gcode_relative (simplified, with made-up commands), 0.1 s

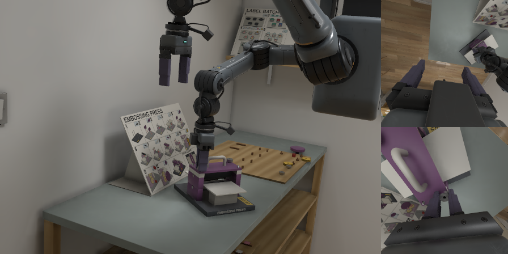R 428 94 990, 0 0 -100, -65 76 -1, 22. L 432 315 1300, 0 0 -100, 0 -100 0, 94. Base. Camera -181 1391 1459, 44 -87 -23, -88 -47 8

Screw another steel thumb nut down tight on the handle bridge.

T1 G91 G1 X0.0 Y0.0 Z0.0 A-0.1 B0.1 C-6.4 S34.2
